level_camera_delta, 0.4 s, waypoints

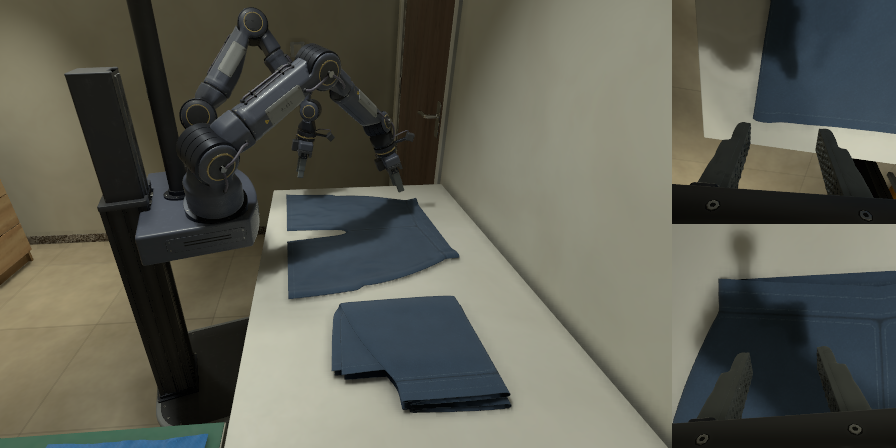R 204 479 1196, 36 93 5, 16 -1 -99, 52. L -137 472 1318, -22 98 -3, 16 0 -99, 52. Base. Camera 1364, -1 46 89, 100 1 0

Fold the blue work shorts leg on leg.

R538536553502504491500 L497542497499504504500
